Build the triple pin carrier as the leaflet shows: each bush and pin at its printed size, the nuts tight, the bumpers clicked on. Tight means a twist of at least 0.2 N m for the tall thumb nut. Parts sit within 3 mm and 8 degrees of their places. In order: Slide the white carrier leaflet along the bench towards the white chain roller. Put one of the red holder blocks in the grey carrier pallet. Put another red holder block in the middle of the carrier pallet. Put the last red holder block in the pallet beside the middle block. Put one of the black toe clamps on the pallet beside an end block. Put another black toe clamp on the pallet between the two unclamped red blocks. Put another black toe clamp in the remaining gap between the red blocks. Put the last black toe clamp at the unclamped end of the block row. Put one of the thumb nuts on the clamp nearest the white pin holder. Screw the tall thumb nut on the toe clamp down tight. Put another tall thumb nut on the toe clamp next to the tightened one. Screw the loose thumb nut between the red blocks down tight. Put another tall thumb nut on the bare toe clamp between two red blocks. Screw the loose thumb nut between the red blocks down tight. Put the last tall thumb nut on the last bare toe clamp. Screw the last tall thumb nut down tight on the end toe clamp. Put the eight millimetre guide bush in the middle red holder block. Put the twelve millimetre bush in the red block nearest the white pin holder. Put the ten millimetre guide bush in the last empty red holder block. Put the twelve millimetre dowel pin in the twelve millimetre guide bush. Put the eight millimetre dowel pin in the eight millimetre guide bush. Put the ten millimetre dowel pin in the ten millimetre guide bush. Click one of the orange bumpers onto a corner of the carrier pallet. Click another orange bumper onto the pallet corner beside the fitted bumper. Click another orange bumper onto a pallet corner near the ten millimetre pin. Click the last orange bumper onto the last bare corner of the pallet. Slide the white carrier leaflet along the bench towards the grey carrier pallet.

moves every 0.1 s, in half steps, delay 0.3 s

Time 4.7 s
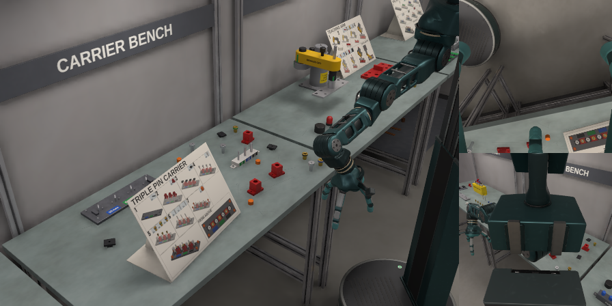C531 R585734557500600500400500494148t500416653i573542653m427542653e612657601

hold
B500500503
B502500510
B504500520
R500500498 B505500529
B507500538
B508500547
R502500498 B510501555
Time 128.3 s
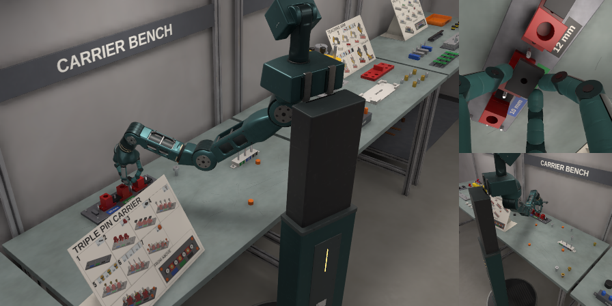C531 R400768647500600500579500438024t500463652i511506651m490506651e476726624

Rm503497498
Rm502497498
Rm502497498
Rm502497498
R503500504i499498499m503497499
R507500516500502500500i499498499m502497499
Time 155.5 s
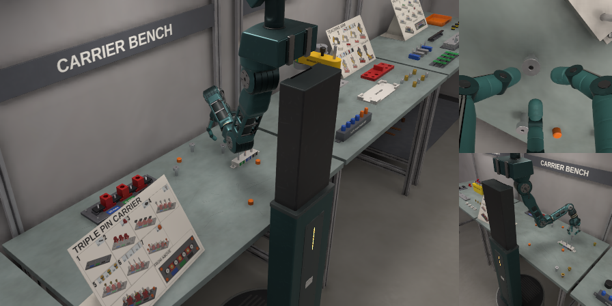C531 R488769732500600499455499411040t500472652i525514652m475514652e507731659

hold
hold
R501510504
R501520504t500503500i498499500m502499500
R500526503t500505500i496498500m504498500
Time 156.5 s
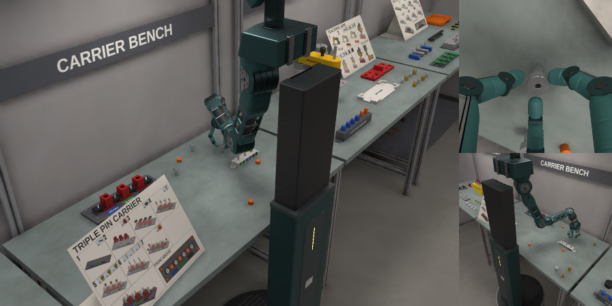C531 R488777733500600500454500411032t500477652i521512652m479512652e507731659

Rt500505500i499500500m500500501
Rt500504498i494496497m506497497
R500498500t500508495i487493493m512493493
R500480500t500511493i482490490m518490490
R499458499m516491492
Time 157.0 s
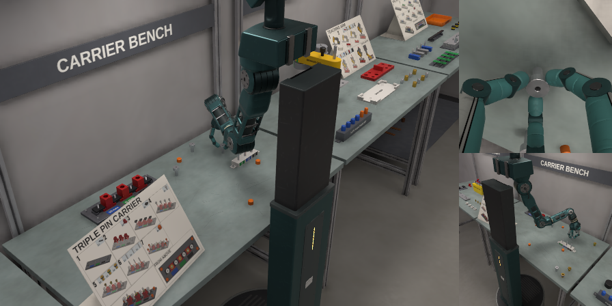C531 R488778733500600500454500411023t500483653i519511653m481511653e507731659

R490436490500494500500t500510495
R476428479500488500500m515492492
R452446463500478500500t500509496m515492492
R431470444500470500500m516492492
R414488430500462500500
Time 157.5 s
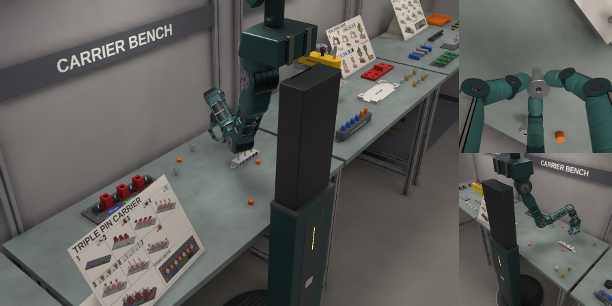C531 R487767732500600500457500410021t500485651i518510652m483510652e507731659

R406498421500456500500
R403500419497452500500
R402500420497452500500
R403500421499452501500i483491491m516492492
R403500421499452501500i482491491m516493492
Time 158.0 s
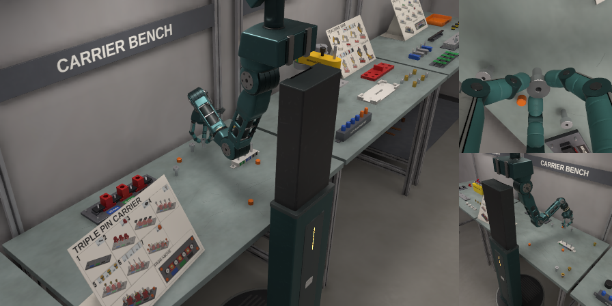C531 R465761714500600501490501401021t500484651i518510652m483510652e502732652

R403500421499454501500i482491491m516493492
R402500420499454501500i482491491m516493492
R402500420499454501500i482491491m516493492
R403500421499456501500i482491491m516493492
R409498427500460503500i482491491m516493492
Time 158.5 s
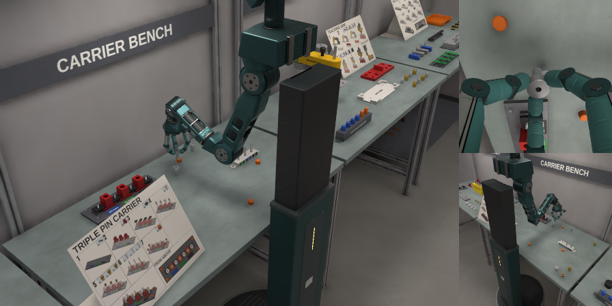C531 R438762692501600500535500406021t500484651i518510652m483510652e496732645

R418498434499466501500i482491491m516493492
R440502450499474501500i482491491m516493492
R461504469499484501500i482491491m516493492
R482506484i482491491m516493492
R496506496501498501500i482491491m517493492
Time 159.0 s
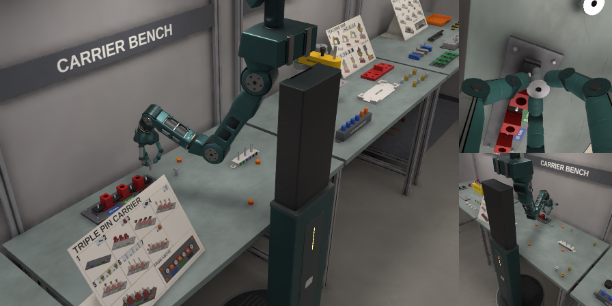C531 R413762672501600500567500426021t500484651i518510652m483510652e484729640

Ri482491491m517493492
R501500501499500501500i482491491m517494492
Ri482491491m517494492
Ri482492491m517494492
R500502500i482492491m517494492
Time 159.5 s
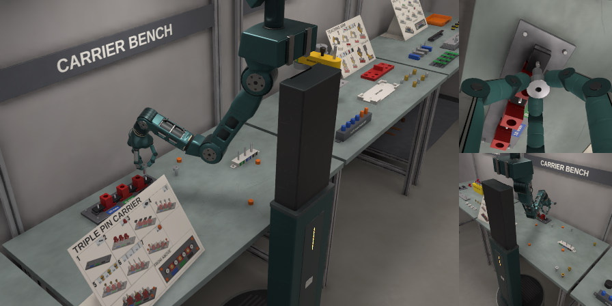C531 R410763669500600501571500429021t500484651i518510652m483510652e482728639

R501508501496500499500i482492491m517494492
R501516504493500496500i482492491m517494492
R501516504494500497500i482492490m517494491
R500516503i482492490m517494491
R500514500t500509496i482492490m517494491
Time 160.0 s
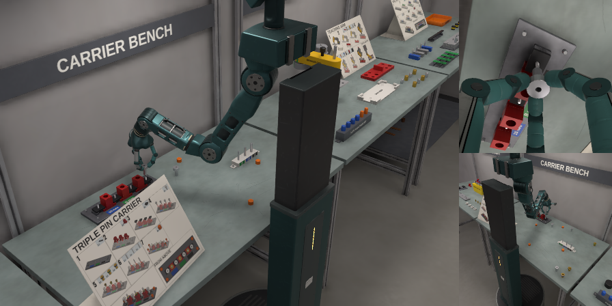C531 R410764669501600498571498429021t500484651i518510652m483510652e482728639

R501512499i482492491m517494492
R501508499i482492491m517495492
R500506500i482492491m517495492
R500504500i482492491m517495492
R500506500i482492491m517495492
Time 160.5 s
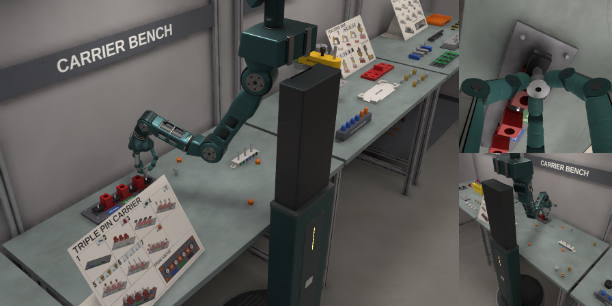C531 R410768670502600496571496429021t500484651i518510652m483510651e482727640

Ri482492491m517495492
Ri482492491m517495492
Ri482492491m518495492
Ri482492491m518495492
Ri482492491m518495491
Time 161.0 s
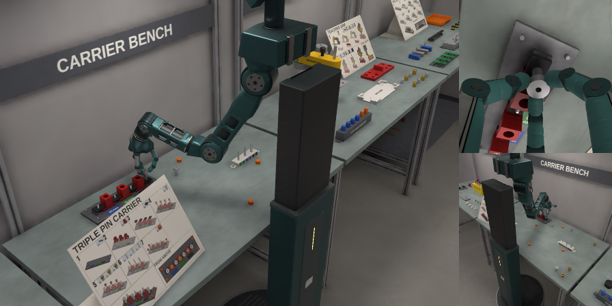C531 R410770669502600496571496429021t500484651i518510652m483510652e483728640

Ri482492491m518495492
R501500501500520500500i482492491m518495492
R501500501500556500500i482492491m518495492
R503500503500580500500t500508496i481492490m518495491
R504500501500588500500i481492490m518495491
R503500500501588499500i481492490m518495491
R503500500500588497500i481492490m518495491
R503500500500588500500t500504498i490496496m509497496
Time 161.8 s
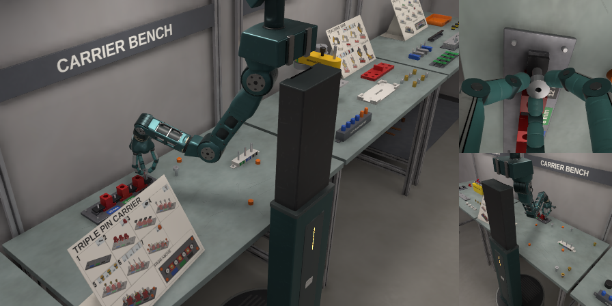C531 R410770670500600496541496409021t500484651i518510652m483510652e480726639

R503500500500590500500t500501500i499500500m500500501
R501498499500568500500t500499500i501500500m499500500
R500498500500532500500t500498500i501501500m499501500
R499492499501484499500t500500499i500500499m500500499
R497480497503432497500t500499500
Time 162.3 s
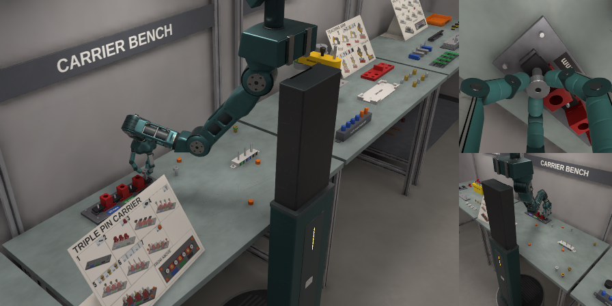C531 R411770670497600497459496409022t500483651i518510652m482510652e470719640

R497478494503402497500t500501501i500500501
R499484496506394497500t500503499i494497498m505497498
R500492497504394499500t500508497i488493495m511493495
R500498500501394499500t500500501i499499500m499500501
R500500503500394500500t500499502i500500502m499500503
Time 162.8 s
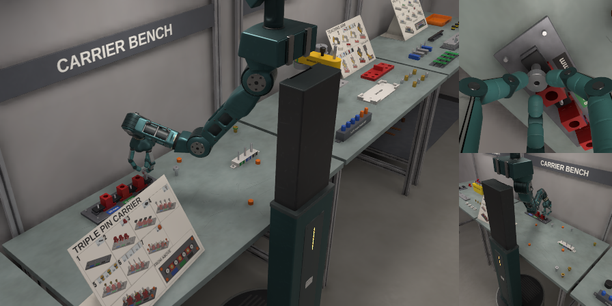C531 R411766669499600498497498400024t500482652i519511652m481511652e475723638

R501500501500394500500i501501503m498501503
R500500500501420501500t500499500i501500501m500500501
R499500501500462503500t500506498i494497497m506497497
Rt500501500i499499500m502499500
Rt500502499i497498499m503498499
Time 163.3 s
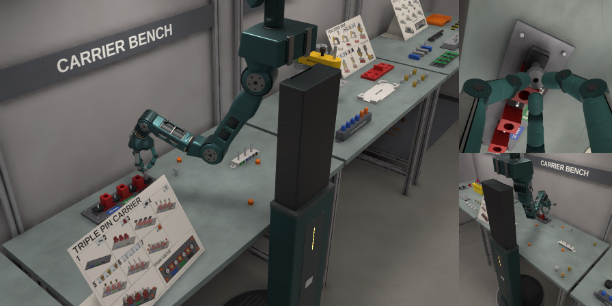C531 R411765669501600500577499437017t500484652i515508652m485509652e484728639

Rt500504498i494496497m506496497
R503500500500500500500t500498501i501501501m499501501
hold
R500508500
R500516500500508500500
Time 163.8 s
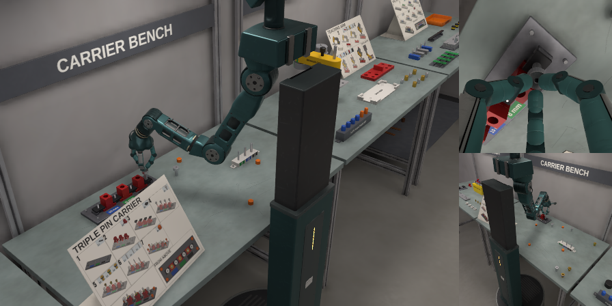C531 R410765669500600500587500451007t500488651i510506650m489506651e485729640

R500516500499546499500
R500516500499584499500
R499518499501602499500
R499516499501608499500i502501501
R499516499500608497500i502501502
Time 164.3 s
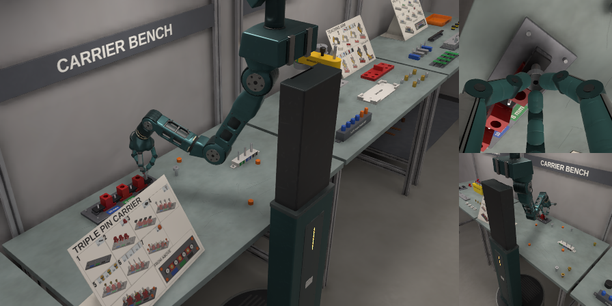C531 R411766669500600500579500439013t500485652i512507652m487507652e484729639

R499516499500608497500m499501502
R500512500501608499500
R500508500501594499500
R499502499500518497500i503502503m498501502
R499498499500438497500
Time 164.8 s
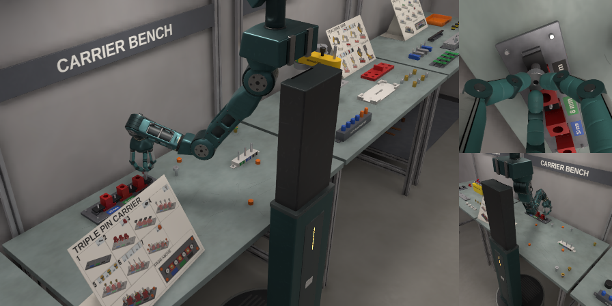C531 R411767669499600500482500402012t500485652i512507651m488507652e470720638

R501496499500400500500
R504498501500392500500m500500499
R504500501500392500500i501501500
R501500501501394501500i499499499
R499506501501394501500i499499498
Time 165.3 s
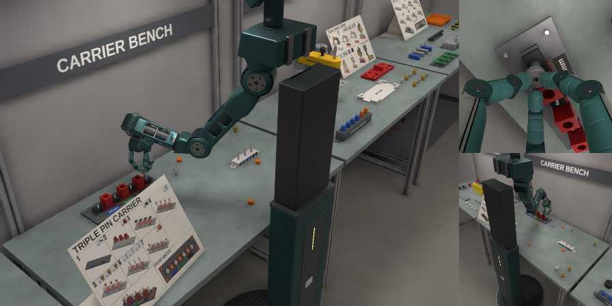C531 R410766669500600500496500400015t500485652i514508654m486508654e473722638

R499512501500410500500
R501514501499484501500
R501514501499564501500
R500514500500600500500i500500501
R499514499501608499500
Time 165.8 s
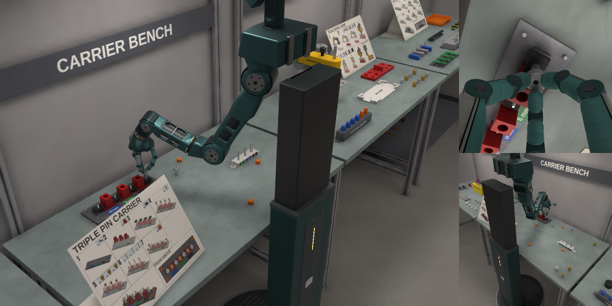C531 R411767669501600500581500441014t500485652i514508652m487508652e484729639

R499514499500610497500
R499512499499610499500m501499500
R499508499501610499500m501499501
R499504499501594499500i500500502
R499498499501518499500
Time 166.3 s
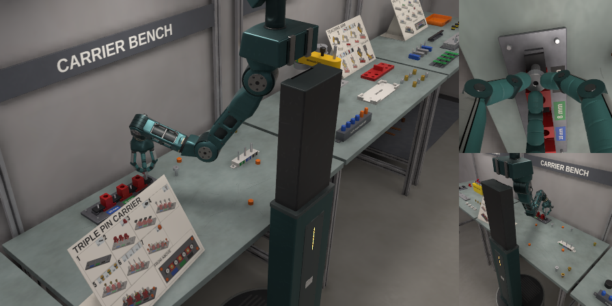C531 R411767669499600499502499400014t500485652i513508652m486508652e473722638

R500494500501438499500
R500494500501404499500
R503496500501396499500
R504498501500394500500i500500499m500500499
R503502503500394500500i500500499
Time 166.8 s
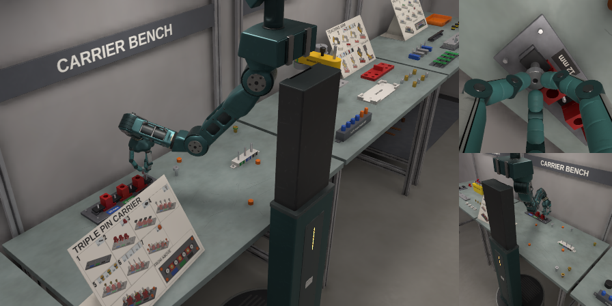C531 R410766669500600500487500401014t500485653i514508654m487507653e473722638

R500508503500394500500
R499512501501408501500
R500512500501484501500
R501514501499564501500
R500516500497602500500
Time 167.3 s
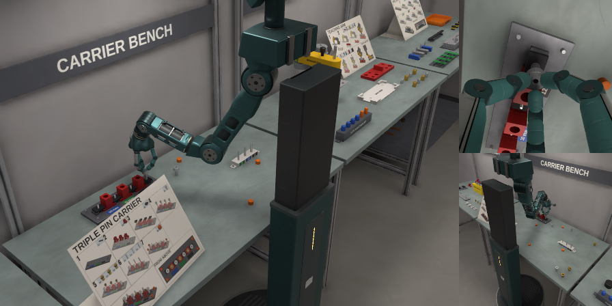C531 R411767669501600500571499429014t500485653i514508653m487507652e483728639

R499514499499608499500
R499514499500610497500
R499514499500610497500m500500501
R499510499501610499500i499500501
R499504499501596499500
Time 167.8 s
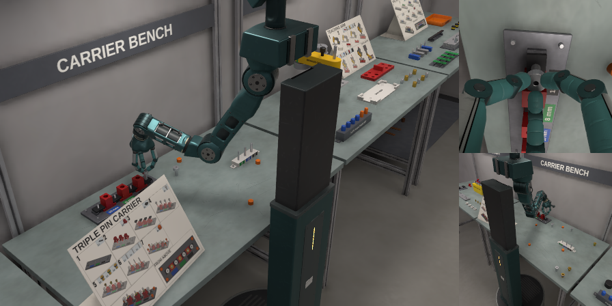C531 R411767669499600500533500405014t500485653i513508652m486508652e479726638

R499498499501520496500m500500501
R499494501500438497500
R501494501501402499500
R504496501503396500500
R504498501501394501500m500500499
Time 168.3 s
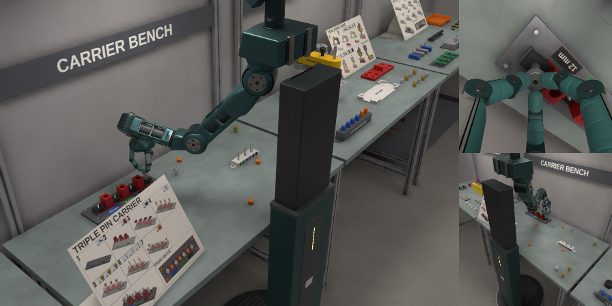C531 R411767669500600500461499408014t500485653i513508653m487508653e468718639

R501502501500394500500
R500508500500394500500
R500512500500410500500
R501514501500484500500
R501516501499564501500i501501500
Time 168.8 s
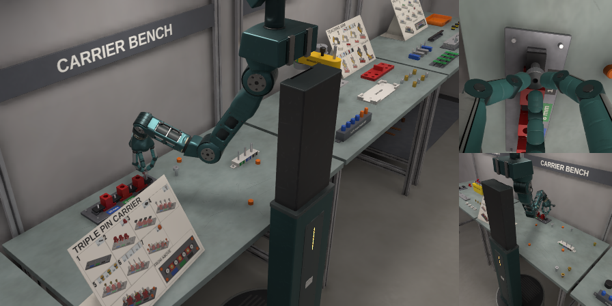C531 R411766669501600500563500422014t500485653i513508653m487508652e483728638

R500516500499600501500
R497516500499608499500i504502502
R497514500500610497500i504502503
R497514500501610499500
R497510500501610499500i505503504
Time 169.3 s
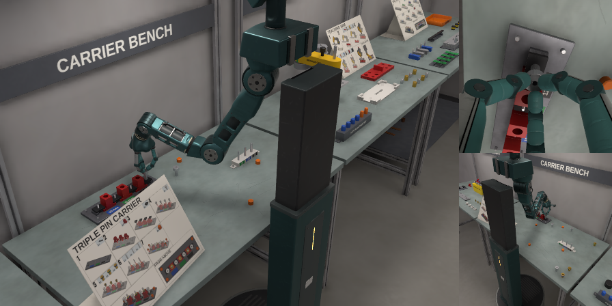C531 R411767669499600500542500409013t500485653i511506650m486508652e479726638

R497506500500596497500m501500501
R497500500500520497500
R499496499501440499500i506503504
R501496499501402499500
R506498500501394499500
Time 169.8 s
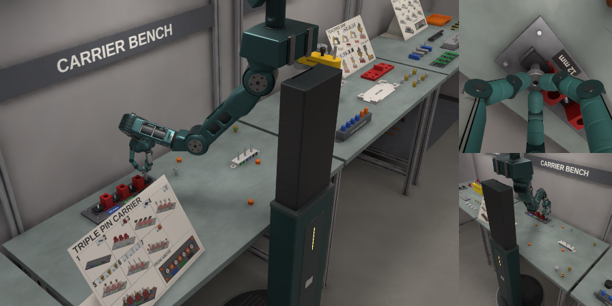C531 R411767669499600500457499410013t500485652i512507652m487508653e468718639

R506500503501394501500i501501501
R503500503501394501500i498499498
R501506501500394500500i497498498
R500512500500402500500
R499510501501440501500
